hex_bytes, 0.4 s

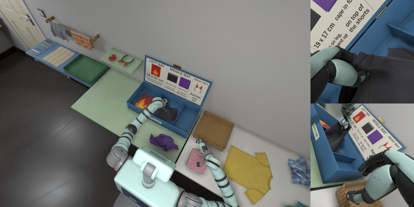R 310 1154 413, -6 93 37, -15 -37 92, 43, tips 12 11 104, 18 68 106, 3 67 106. L 86 1236 800, 1 100 3, -52 3 -86, 0, tips 17 -45 100, 18 -58 104, 4 -49 106. Base. Camera 1385, 0 83 56, 100 -1 0

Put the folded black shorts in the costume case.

8008008008008008007558008008008008008008008008008096CC90479B803804FFF800800800800800800800800800800800800
